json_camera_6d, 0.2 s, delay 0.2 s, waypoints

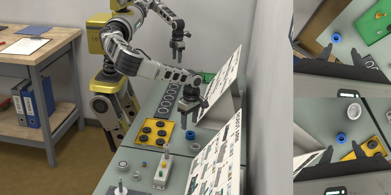R 180 109 1347, 1 87 49, -71 35 -61, 60. L 181 -231 1920, 1 88 47, 36 44 -82, 60. Base. Camera 821, -1 -87 -48
{"right": {"position": [0.180, 0.109, 1.347], "rotation": [0.700, 0.344, -0.626, -0.714, 0.346, -0.608], "gripper": 0.060}, "left": {"position": [0.181, -0.231, 1.920], "rotation": [0.933, -0.178, 0.313, 0.360, 0.440, -0.823], "gripper": 0.060}, "base": [0.000, 0.000, 0.000]}

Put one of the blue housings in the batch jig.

{"right": {"position": [0.184, 0.129, 1.354], "rotation": [0.700, 0.344, -0.626, -0.714, 0.345, -0.609], "gripper": 0.060}, "left": {"position": [0.178, -0.208, 1.961], "rotation": [0.967, -0.129, 0.221, 0.256, 0.466, -0.847], "gripper": 0.060}, "base": [0.000, 0.000, 0.000]}
